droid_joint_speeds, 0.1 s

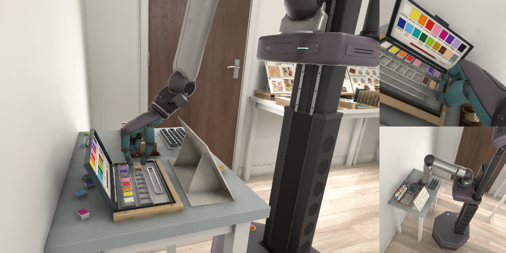R joints -1 76 -11 97 -8 -34 27, 575 -56 31, 9 8 -99, 97 -25 6, 8, tips 15 30 124, 16 61 126, 7 44 72, -10 40 64, -22 39 58. Torso joints 849. Base. Camera 774 505 300, -52 -81 -28, -85 53 5

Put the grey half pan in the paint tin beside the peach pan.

[-0.21, -0.02, -0.13, -0.11, 0.16, 0.42, -0.09, 0.90, 0.000, -0.025, 0.000, 0.000, 0.021, 0.000, 0.000, 0.000, 0.000, 0.000, 0.000, 0.000, 0.000, 0.000, 0.000, 0.000, 0.000, 0.000, 0.00]
